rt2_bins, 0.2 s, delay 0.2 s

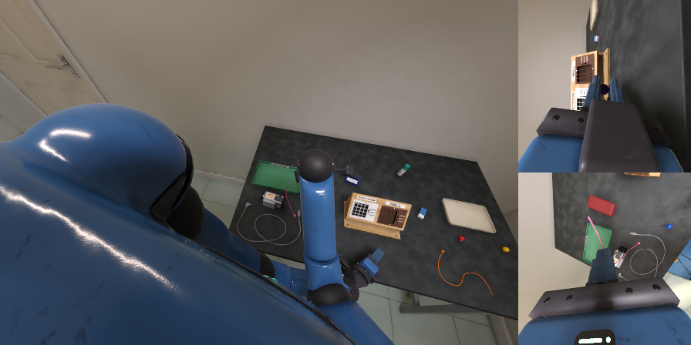R 472 157 311, 46 14 -88, -56 -72 -41, 0. L 519 -177 56, 93 -23 -28, -28 4 -96, 18. Base. Camera 86 47 855, 44 37 -81, 65 -76 0

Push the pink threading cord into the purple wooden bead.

0 128 128 128 129 128 125 255 128 128 128 128 128 128 254 128 128 128
